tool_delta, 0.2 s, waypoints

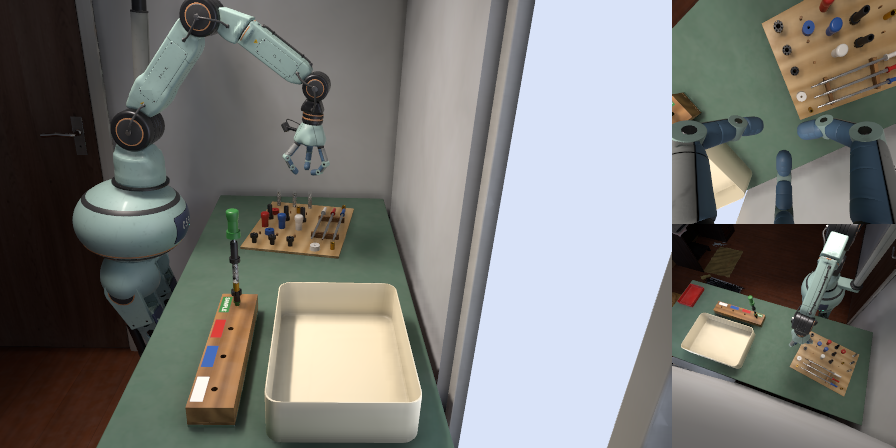R -72 497 1469, -11 99 1, 87 9 48, 39, tips 0 -33 136, 21 12 133, -21 12 133. Base. Camera 776, 1 41 91, 100 -3 0

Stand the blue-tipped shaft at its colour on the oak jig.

R503508505501501518493t500507497i499499500m501499500
